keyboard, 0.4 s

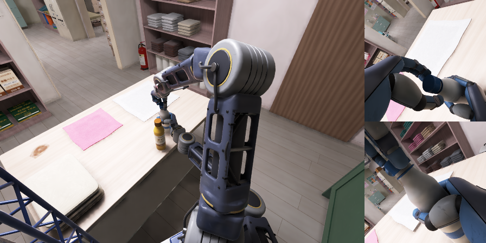R -114 580 648, -92 6 39, 39 0 92, 7, tips 13 28 101, 18 52 103, 4 45 99, -10 51 101. L -94 498 635, 4 100 2, 56 -1 -83, 40, tips 13 -13 105, 20 -66 105, 5 -66 105, -9 -34 55. Camera 1397, 0 69 73, 100 0 0

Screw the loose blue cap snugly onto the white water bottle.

R> x7 thumb 0 0 1 L> r1 k1 q29 j2 x1
